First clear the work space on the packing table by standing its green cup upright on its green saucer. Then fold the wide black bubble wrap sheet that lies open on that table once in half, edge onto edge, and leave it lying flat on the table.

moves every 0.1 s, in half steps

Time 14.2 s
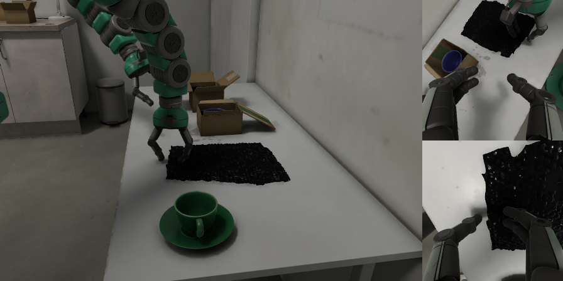C525 R473607449497600500600503503036t500473645i512526646m488526646e443491421 L460579495556576466425528440050t500535645i512467646m488467646e379479526

R497502499500498500500 Lt500497500i500503500m500503500
R481502493500494500500m500501500 Lt500492500i500508500m500508500
R462502486500490500500 Lt500488500i500512500m500512500
R447502484500486500500 Lt500488500i500512500m500512500
R436502479501482502500i500500501 Lt500488500i500512500m500512500
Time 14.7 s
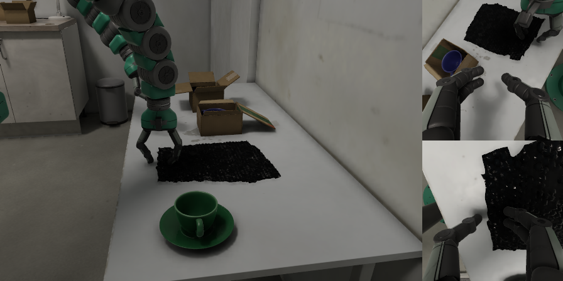C525 R464607446497600500599503512037t500473645i512527646m488527646e438488423 L460579495556576466425528440027t500523646i512478647m488478647e379479526

R433502477501480502500 Lt500497499i500502499m500502499
R431502475498482501500 Lt500487495i500510497m500510497
R435502478498482497500m500500501 Lt500496500i500503500m500503500
R442506480502484492500 Lt500497501
R450508485505490482500m500500501 Li500501502m500501502
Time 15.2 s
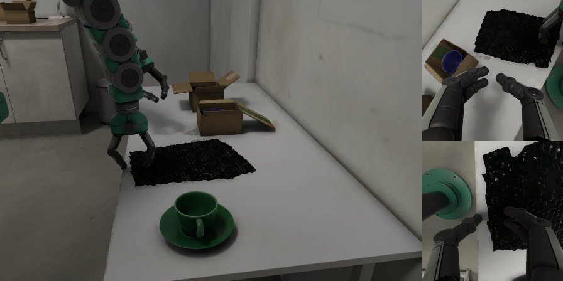C525 R448608440503600502596497528038t500473645i512527647m488527647e424482424 L460579495556576466425528440012t500515645i512485646m488485646e379479526

R460510493506494472500 Lt500491497i500508498m500508498
R468512495506498470500i500499500 Lt500500501i500501500m500501500
R472514494508500468500
R476514496510500467500 Lt500505502i500497501m500497501
R479512497508500468500m500498500
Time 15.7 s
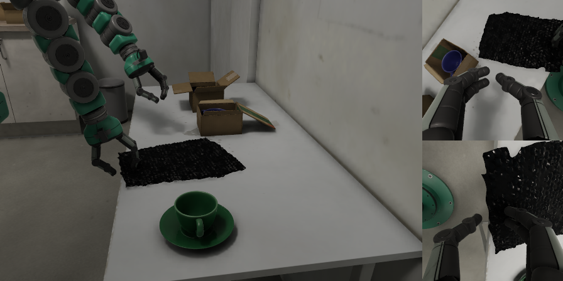C525 R441610439529595509591470528039t500473645i512528647m488529647e405482428 L460579495556576466425528440009t500514646i512487646m488487646e379479526

R483510496506502472500i500497499m500497499
R488508500507502478500
R493506500504500488500m500497499
Ri500498500m500497499
R501502502i500498500
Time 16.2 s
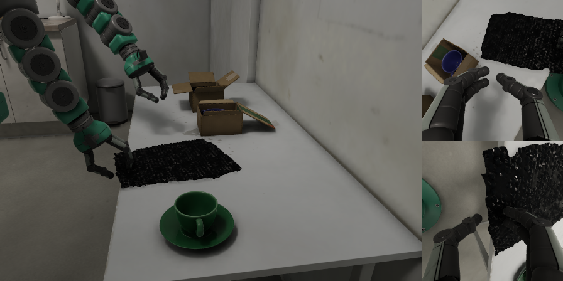C525 R439611438544589513585454526037t500473645i512527646m488527647e394487431 L460579495556576466425528440011t500515646i512487646m488487646e379479526

hold
Rm500498500
Rt500505500i500495500m500495500
R501500502m500496500
R501498502t500505500m500495500
R501498502t500505500i500495500m500495500
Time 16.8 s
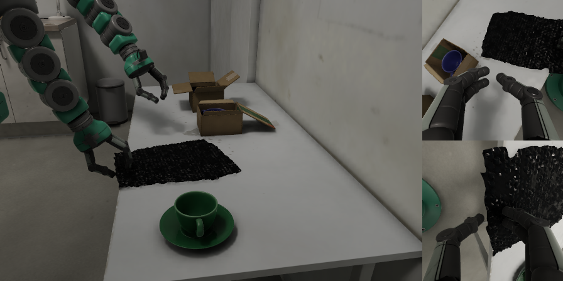C525 R439610438544589513585454526030t500477645i512524647m488524646e393487431 L460579495556576466425528440011t500515646i512487646m488487646e379479526

R501498502t500505500i500495500m500495500
R500498500t500505500i500495500m500495500
R500496500t500505500i500495500m500495500
Rt500505500i500495500m500495500
R500496500t500505500i500495500m500495500
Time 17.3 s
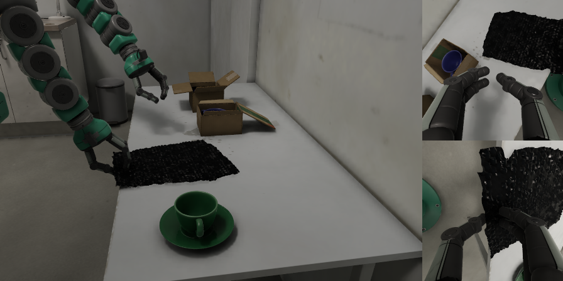C525 R439610438544589513585454526017t500484645i512518647m488518647e393486431 L460579495556576466425528440011t500515646i512487646m488487646e379479526

R500496500t500505500i500494500m500495500
Rt500505500i500494500m500495500
R500496500t500505500i500494500m500495500
R500496500t500505500i500494500m500495500
Rt500505500i500494500m500495500
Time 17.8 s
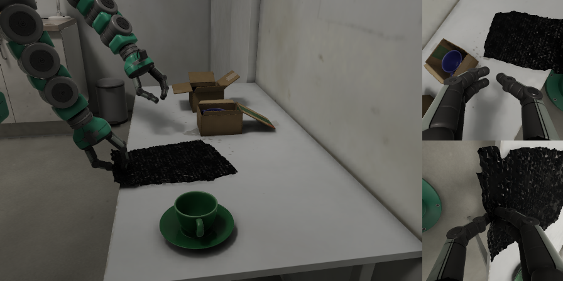C525 R439609438544589513585454526003t500491646i512511647m488511647e393485431 L460579495556576466425528440011t500515646i512487646m488487646e379479526

Rt500505500i500494500m500494500
Rt500506500i500493500m500494500
Rt500507499i500493499m500493499
Rt500502499m500497499
Rt500508497i500492497m500492497
Rt500512494i500489495m500489495
Rt500516493i500487494m500487495
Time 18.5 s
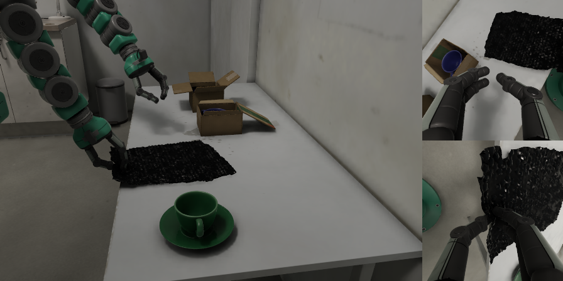C525 R439608438544589513585454526000t500493647i512508649m488509648e393485431 L460579495556576466425528440011t500515646i512487646m488487646e379479526

hold
R500500500t500515493m500487495
R506486501495498508500
R513464501491496515500
R522442505486494523500
